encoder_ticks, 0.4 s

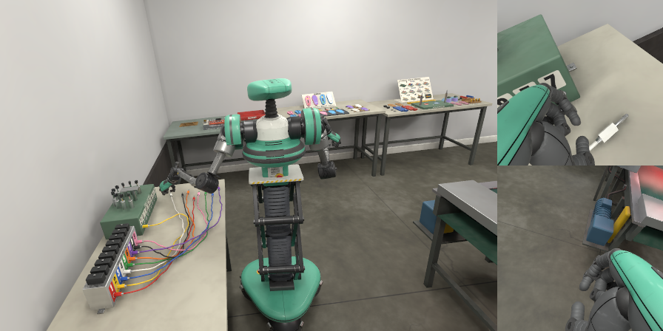R joints 3 15 15 131 -15 -114 79, 376 -407 1034, 32 9 -94, -6 -99 -12, 7, tips 18 31 106, 18 63 108, 6 43 74, -10 40 66, -22 39 60. L joints -34 24 50 98 18 -55 68, 199 690 866, 34 0 -94, 5 -100 2, 7, tips 18 -31 106, 18 -63 108, 7 -43 74, -10 -40 66, -21 -39 59. Torso joints 372. Base. Camera -1492 62 1766, 91 5 -40, 1 -100 -9
2080,2214,2216,3535,1878,748,2946,7,18,31,106,18,63,108,6,43,74,-10,40,66,-22,39,60,1664,2324,2613,3158,2255,1425,2820,7,18,-31,106,18,-63,108,7,-43,74,-10,-40,66,-21,-39,59,372,0,0,2048

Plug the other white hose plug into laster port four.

2080,2214,2217,3535,1878,748,2946,7,18,31,107,18,63,108,6,43,74,-10,40,65,-21,39,60,1678,2354,2565,3080,2298,1520,2745,7,18,-31,106,18,-63,108,7,-43,74,-10,-40,66,-21,-39,59,372,0,0,2048
